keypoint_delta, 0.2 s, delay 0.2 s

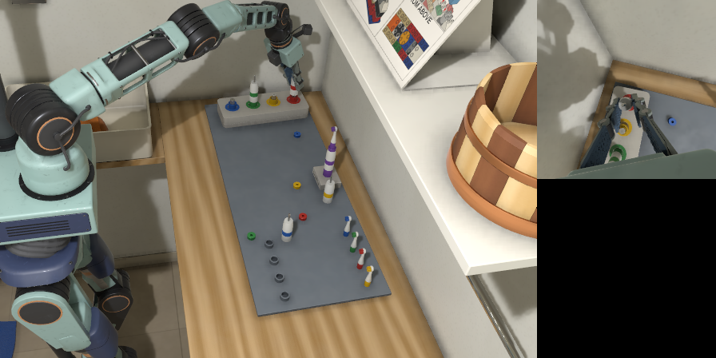R 145 1014 1491, 29 91 28, 68 0 -73, 23. Base. Camera 1132, 4 69 72, 100 -6 0

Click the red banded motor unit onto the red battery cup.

R500505500510500489492500509 B500500500
